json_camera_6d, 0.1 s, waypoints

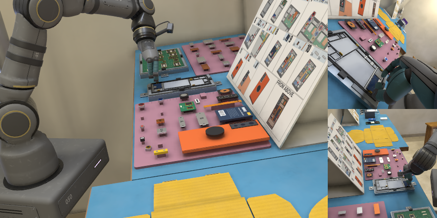R -21 -78 999, 15 93 35, 5 34 -94, 7, tips 15 25 91, 15 54 92, 5 36 62. Base. Camera 352, -14 -91 -39
{"arm": {"position": [-0.021, -0.078, 0.999], "rotation": [0.988, -0.153, -0.009, 0.045, 0.345, -0.938], "gripper": 0.007, "thumb": [0.015, 0.025, 0.091], "index": [0.015, 0.054, 0.092], "middle": [0.005, 0.036, 0.062]}, "base": [0.000, 0.000, 0.000]}

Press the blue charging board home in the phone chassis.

{"arm": {"position": [-0.020, -0.073, 0.989], "rotation": [0.989, -0.150, -0.008, 0.035, 0.278, -0.960], "gripper": 0.008, "thumb": [0.015, 0.025, 0.091], "index": [0.015, 0.054, 0.092], "middle": [0.005, 0.036, 0.062]}, "base": [0.000, 0.001, 0.000]}
